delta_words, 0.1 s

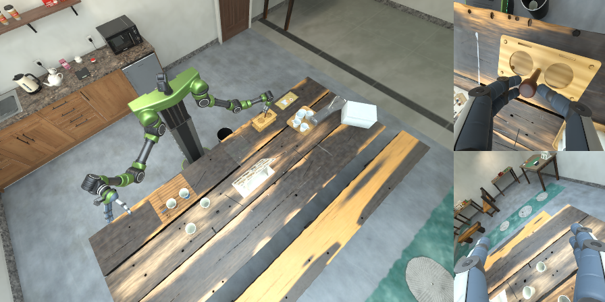R -643 1024 156, 37 51 -77, -91 37 -20, 126, tips 0 -75 146, 12 74 147, -12 74 147. L 322 1641 1321, -18 96 -21, 64 28 72, 25, tips 0 21 144, 12 -21 146, -12 -22 146. Base. Camera 1850, -6 89 46, 100 6 0

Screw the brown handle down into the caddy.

R right 0 tipaway 0t500500500i500500500m500500500 L left 2 up 2 ccw 28 close 1t500500500i500501500m500501500 B500500500
